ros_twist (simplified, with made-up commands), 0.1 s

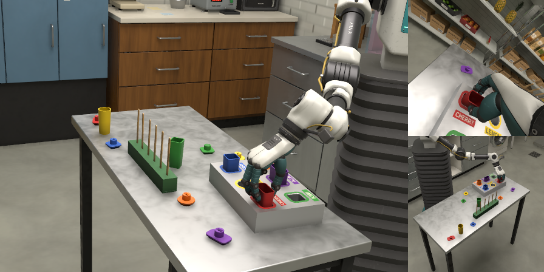R 634 -340 75, -1 1 -100, 56 -83 -1, 23, tips 15 27 124, 24 64 125, 6 65 125, -10 42 56, -22 42 51. Base. Camera 1763 -251 641, -91 -19 -36, -24 97 7

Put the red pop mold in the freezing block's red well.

twist: {linear: {x: 0.000, y: 0.000, z: 0.000}, angular: {x: 0.00, y: 0.00, z: 0.00}}
gripper: {position: 0.009}
thumb: {thumb_x: -0.012, thumb_y: -0.176, thumb_z: 0.047}
index: {index_x: 0.008, index_y: 0.094, index_z: 0.035}
middle: {middle_x: 0.002, middle_y: 0.060, middle_z: 0.024}
ring: {ring_x: 0.000, ring_y: 0.000, ring_z: 0.000}
little: {little_x: 0.000, little_y: 0.000, little_z: 0.000}
cmd_vel: {linear: {x: 0.000, y: 0.000}, angular: {z: 0.00}}
